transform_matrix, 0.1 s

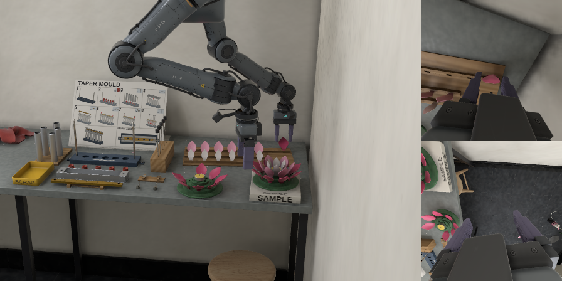R 140 -250 242, 0 0 -100, 0 -100 0, 94. L 428 391 59, 0 -2 -100, 99 -14 1, 46. Base. Camera -158 -1797 898, 11 93 -36, 99 -12 1
right matrix: 1.000 0.000 0.000 0.140 0.000 -1.000 0.000 -0.250 0.000 0.000 -1.000 0.242; gripper: 0.094
left matrix: 0.139 0.990 0.003 0.428 0.990 -0.139 -0.021 0.391 -0.020 0.006 -1.000 0.059; gripper: 0.046
base: 0.000 0.000 0.000

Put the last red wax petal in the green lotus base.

left matrix: 0.139 0.990 0.005 0.428 0.990 -0.139 -0.020 0.391 -0.019 0.007 -1.000 0.043
